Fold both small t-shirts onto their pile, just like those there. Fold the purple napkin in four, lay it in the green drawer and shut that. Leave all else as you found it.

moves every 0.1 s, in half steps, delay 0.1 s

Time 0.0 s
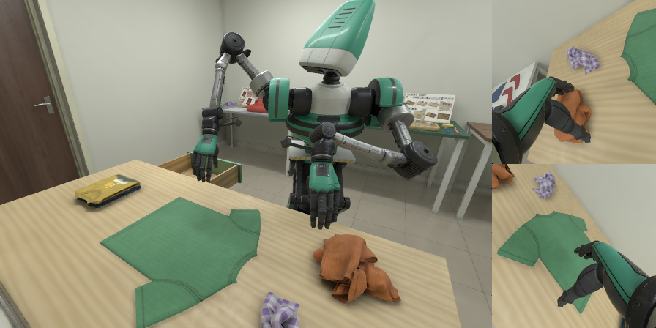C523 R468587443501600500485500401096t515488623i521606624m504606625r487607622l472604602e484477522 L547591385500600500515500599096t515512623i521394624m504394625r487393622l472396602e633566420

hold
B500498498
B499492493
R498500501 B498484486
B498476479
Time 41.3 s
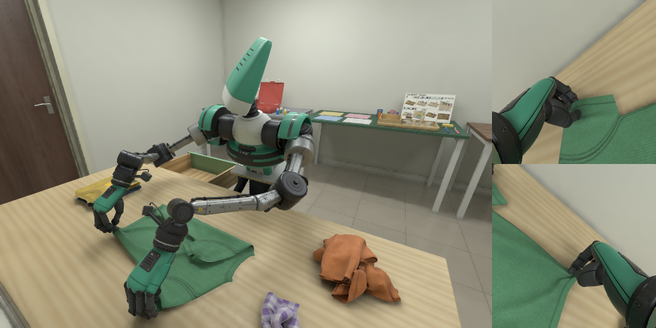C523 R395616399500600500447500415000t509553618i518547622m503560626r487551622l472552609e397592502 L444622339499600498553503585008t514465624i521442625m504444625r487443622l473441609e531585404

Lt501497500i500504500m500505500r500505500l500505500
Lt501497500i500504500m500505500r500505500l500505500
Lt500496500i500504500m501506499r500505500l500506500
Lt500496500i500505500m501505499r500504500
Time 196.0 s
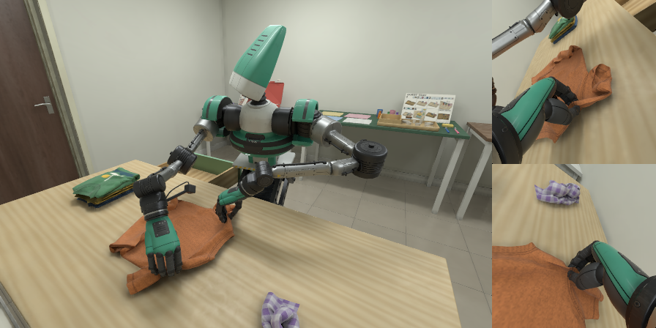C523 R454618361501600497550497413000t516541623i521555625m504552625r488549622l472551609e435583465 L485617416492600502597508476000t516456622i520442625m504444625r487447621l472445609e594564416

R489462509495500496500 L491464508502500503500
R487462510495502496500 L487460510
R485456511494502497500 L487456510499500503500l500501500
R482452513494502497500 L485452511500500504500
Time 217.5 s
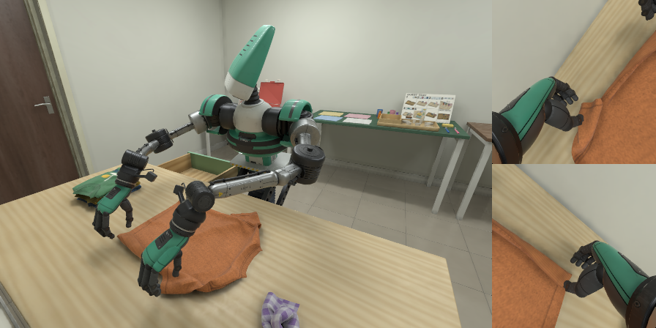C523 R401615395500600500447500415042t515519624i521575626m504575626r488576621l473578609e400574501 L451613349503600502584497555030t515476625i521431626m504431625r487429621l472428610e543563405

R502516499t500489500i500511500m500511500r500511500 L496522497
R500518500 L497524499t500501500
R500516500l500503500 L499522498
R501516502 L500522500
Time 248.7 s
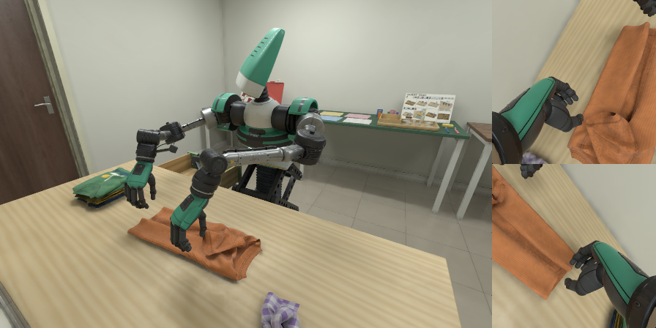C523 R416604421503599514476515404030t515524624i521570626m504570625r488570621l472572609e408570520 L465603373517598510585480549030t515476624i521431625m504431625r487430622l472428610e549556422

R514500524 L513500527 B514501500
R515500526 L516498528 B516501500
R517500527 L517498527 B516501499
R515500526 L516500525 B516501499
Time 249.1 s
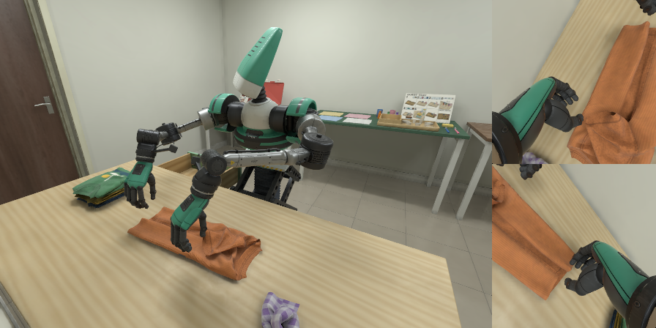C523 R415604421503599514476514404030t515524624i521570626m504570625r488570621l472572609e403571520 L465603373517598510585480549030t515476624i521431625m504431625r487430622l472428610e553557416

R516498528 L516500528 B516500500
R516498528 L516498528e526494497 B515500500
R514500524 L515500526 B514501500
R513498523 L514498524 B514501500
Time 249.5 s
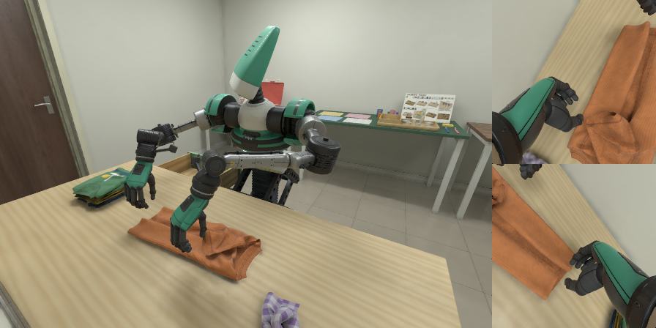C523 R415605421503599514476515404031t515524624i521570626m504570625r488570621l472572609e398572519 L464603372517598510585480549030t515476624i521431625m504431625r487430622l472428610e556557409

R515498519e493494516 L513498520 B513500500
R511500519 L510500517 B511500500
R508500518 L507500517 B509501500
R508498514 L508496514 B507501500
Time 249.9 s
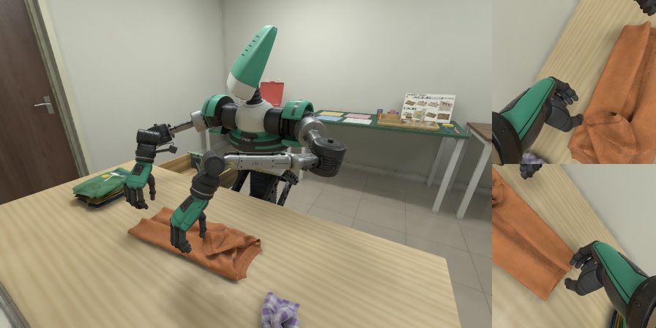C523 R415605421503599514476515404031t515524624i521570626m504570625r488570621l472572609e394571517 L464603372517598510585480549030t515476624i521431625m504431625r487430622l472428610e557558404

R508498509 L508498509 B505500500
L504500507 B504500500
hold
hold
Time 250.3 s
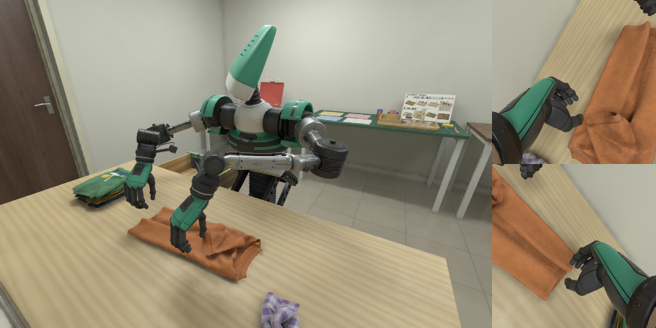C523 R415604420503599514476515404031t515524624i521570626m504570625r488570621l472572609e393571517 L464603372517598510585480549030t515476624i521431625m504431625r487430622l472428610e558558402

R503498501
hold
hold
hold
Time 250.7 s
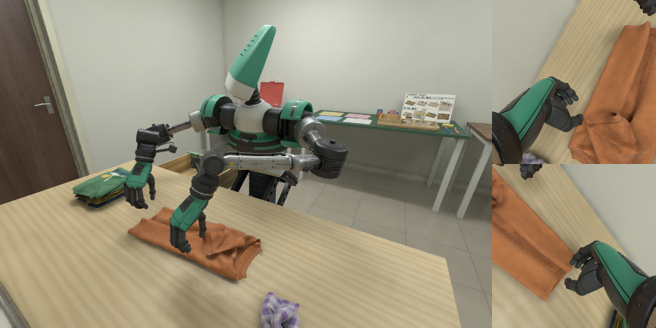C523 R415604420503599514476515404031t515524624i521570626m504570625r488570621l472572609e393571517 L464603372517598510585480549030t515476624i521431625m504431625r487430622l472428610e558558402

R501500506498492501500 L490496506500506500500
R505498513496484500500 L479492512499510503500
R506498519495480498500 L474492515499514503500
R505500520495476498500 L471492514499516503500
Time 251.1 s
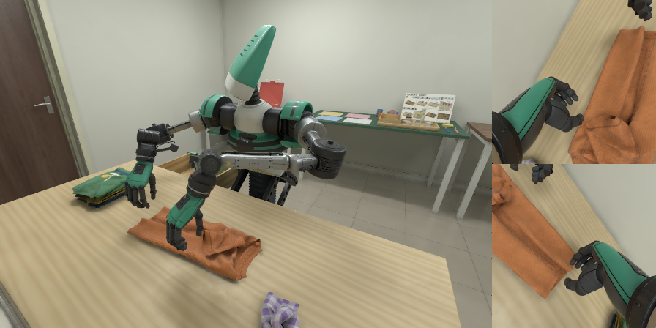C523 R416604422502599513483513402031t515524624i521570626m504570625r488570621l472572609e392571519 L461602373517598509588481545030t515476624i521431625m504431625r487430622l472428610e556558402

R506500519495474498500 L466492517499518503500
R507500521493472499500 L462494519497518504500
R506500522493470499500 L462494522498520505500
R507500521493468499500 L460494523498522505500
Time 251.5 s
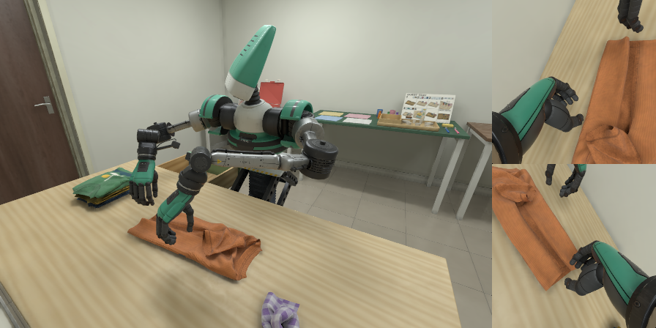C523 R417605426501600508504508400031t515524624i521570626m504570625r488570621l472572609e391571526 L454601377516599506593483532030t515476624i521431625m504431625r487430622l472428610e551558402

R505500518493466499500 L458496523498522505500
R504502516493464499500 L456496524500524504500
R505502513492464498500 L455498525500524504500
R503502510492466498500t500498500i500501500m500501500r500502500l500501500 L453498526498524505500e463496507
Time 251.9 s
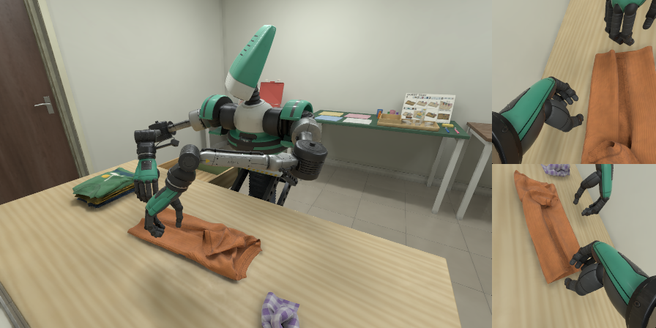C523 R418605430499600503530503405031t515524624i521570626m504570625r488570621l472572609e391571532 L444600382513599503598487515030t515476624i521431625m504431625r487430622l472428610e544559403

R502506508494466497500 L454498528498524505500
R501506506493466495500t500498500i500502500m500502500r500502500l500502500 L455498530497522504500t500501500i500499500m500499500r500499500
R503508505493466495500 L455504530499520503500
R502510503495468496500t500498500i500502500m500502500r500502500l500502500 L454504528499518503500t500502500i500498500m500498500r500499500l500498500
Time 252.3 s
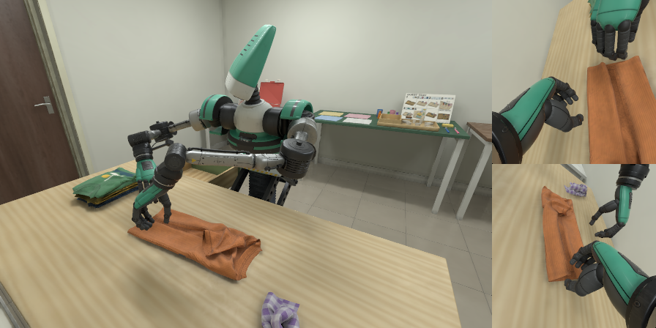C523 R419606431502600497553496415034t515522624i521571626m504571625r488572621l472574609e391571534 L434600388510599500599490498031t515476624i521430625m504430625r487429622l472428610e535559405

R502512503495470496500 L455506530499516503500r500499500
R502512503495470496500t500498500i500502500m500502500r500502500l500502500 L455508530499514503500t500502500m500498500r500498500
R501510502495472496500 L457512529501514502500i500499500r500499500
R501510502495476496500r500501500l500502500 L457514529501514502500i500499500r500499500l500499500
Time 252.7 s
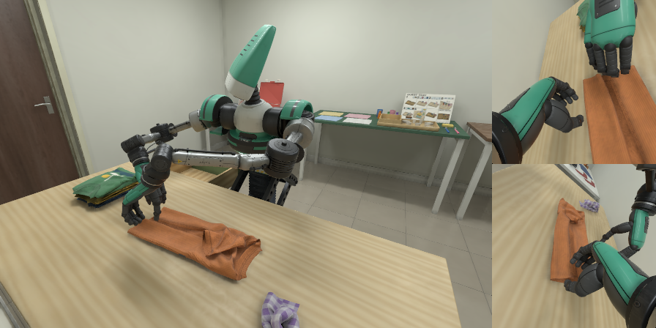C523 R420609432507600494571491430038t515520624i521573626m504573625r488574621l472576609e392574532 L424602394509600499599491486035t515478624i521429625m504428625r487428622l472426610e525560409

R501510502496480497500 L458514528499514503500
R500508500496484497500e500500491 L460514527499514503500t500502500i500499500m500499500r500499500l500498500
R500504500499490498500 L464516525499512503500r500499500
L465518524501512502500i500499500m500499500r500499500
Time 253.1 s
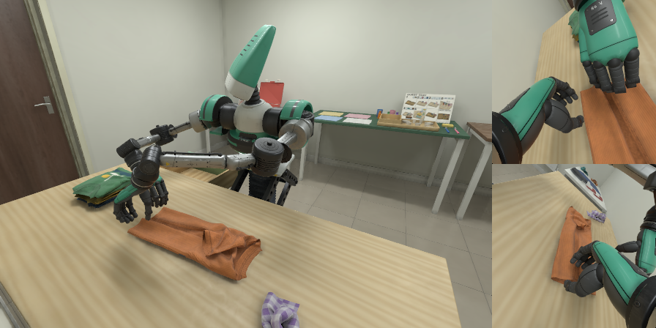C523 R420611432510599492580488441039t515520624i521574626m504574625r488574621l472577609e392575530 L415606400508600498597492476037t515479624i521427625m504427625r487427622l472424610e515561414

L468516520501510502500m500499500r500499500
L472516520499510503500i500499500m500499500r500499500e470492524
L476514518499508503500e472486520
L478510514499506503500e474490519
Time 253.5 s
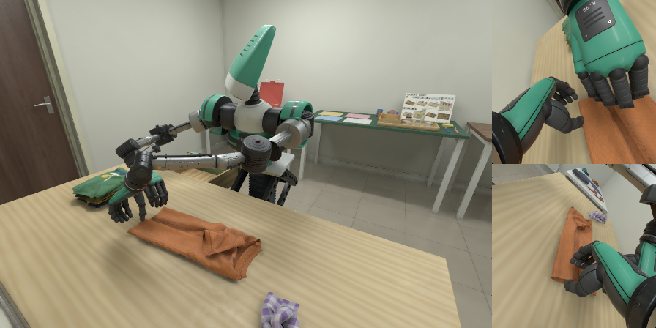C523 R420611432510599493580488442039t515520624i521574626m504574625r488574621l472577609e392575530 L408610405506600498595493468039t515480624i521426625m504426625r487426622l472424610e507561420

L486506508e485494513
L497502502500502500500e495496503
Le500498500
hold
